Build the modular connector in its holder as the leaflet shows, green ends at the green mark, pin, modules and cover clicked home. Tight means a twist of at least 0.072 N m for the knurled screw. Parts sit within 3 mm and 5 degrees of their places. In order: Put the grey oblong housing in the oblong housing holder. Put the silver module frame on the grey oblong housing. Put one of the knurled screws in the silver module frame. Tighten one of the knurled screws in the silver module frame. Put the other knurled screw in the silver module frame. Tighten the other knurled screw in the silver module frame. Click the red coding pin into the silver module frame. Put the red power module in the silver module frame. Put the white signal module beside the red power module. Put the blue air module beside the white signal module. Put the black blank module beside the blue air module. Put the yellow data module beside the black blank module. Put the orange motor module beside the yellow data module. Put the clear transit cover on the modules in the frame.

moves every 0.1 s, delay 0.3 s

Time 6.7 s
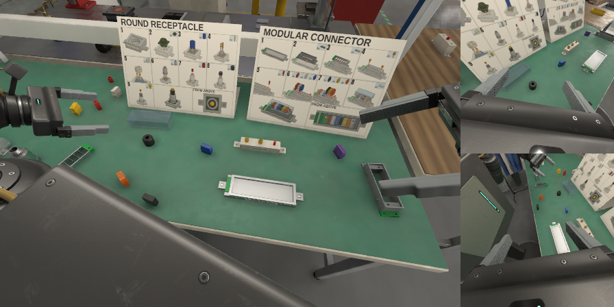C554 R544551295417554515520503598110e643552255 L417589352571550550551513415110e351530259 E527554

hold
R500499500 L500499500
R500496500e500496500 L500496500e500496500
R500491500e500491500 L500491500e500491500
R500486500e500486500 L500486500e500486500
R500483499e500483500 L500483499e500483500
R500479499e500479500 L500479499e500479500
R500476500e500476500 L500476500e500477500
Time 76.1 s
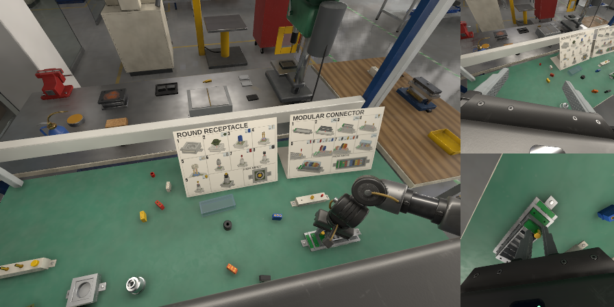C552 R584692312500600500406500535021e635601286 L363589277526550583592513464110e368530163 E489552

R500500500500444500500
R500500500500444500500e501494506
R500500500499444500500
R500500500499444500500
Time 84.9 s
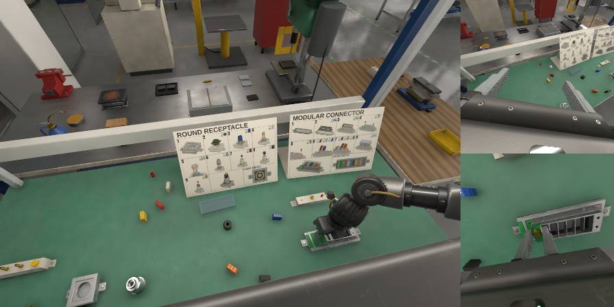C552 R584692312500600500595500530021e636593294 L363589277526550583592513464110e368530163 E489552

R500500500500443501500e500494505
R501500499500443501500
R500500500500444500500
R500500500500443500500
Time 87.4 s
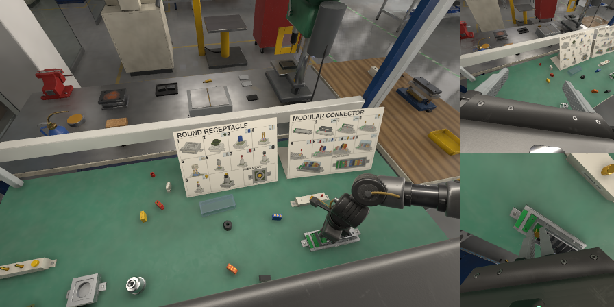C552 R584692312500600500570500572012e636592294 L363589277526550583592513464110e368530163 E489552

R500500500500557500500
R500500500500556500500
R500500500499557500500
R500500500499557500500
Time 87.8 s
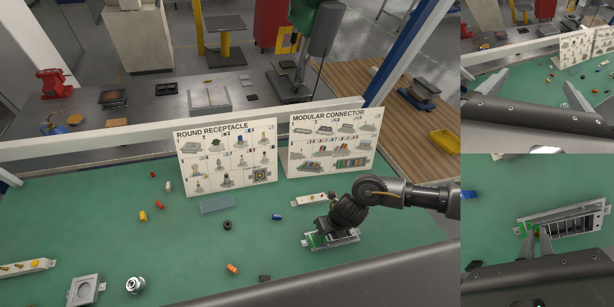C552 R584692312499600500600501507012e636593293 L363589277526550583592513464110e368530163 E489552

R500500500500557500500
R500500500500557499500
R500500500500557500500e499502499
R500500499499557500500
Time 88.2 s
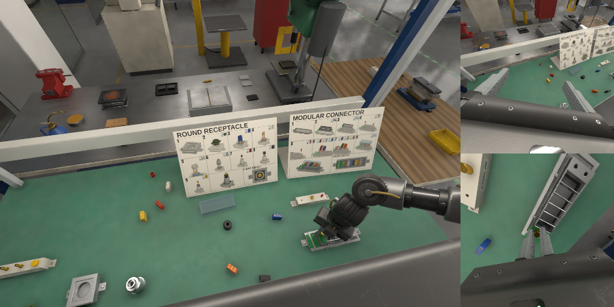C552 R584692312499600500572500431012e636594292 L363589277526550583592513464110e368530163 E489552

R500500499499557500500
R500500500500556500500
R500500500500557500500
R500500500500557500500
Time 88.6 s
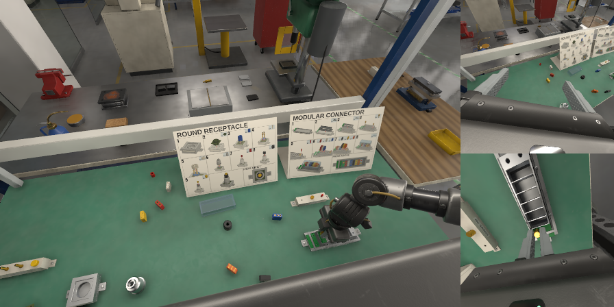C552 R584692312500600500487500401012e636596290 L363589277526550583592513464110e368530163 E489552

R500500500500557500500
R500500500499556500500
R500500500499557500500
R500500500500557500500
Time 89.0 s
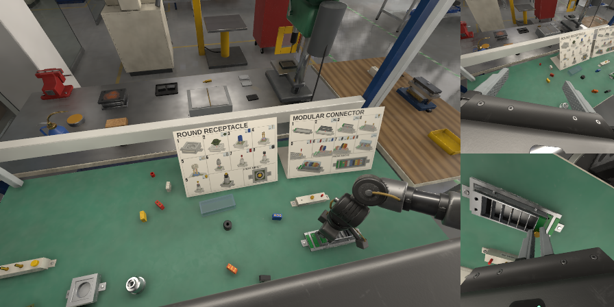C552 R584692312500600500424500435012e636597289 L363589277526550583592513464110e368530163 E489552

R500500500500557500500
R500500500500553500510e500501498
R500500500500533500509
R500500500500513500500
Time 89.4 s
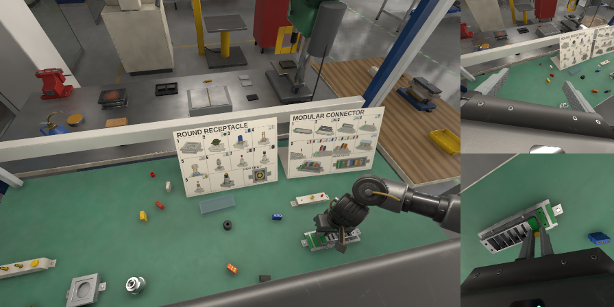C552 R584692312500600500401500513012e635599287 L363589277526550583592513464110e368530163 E489552

hold
R500500500500496500500
R500499500500478500500
R500499500500459500500
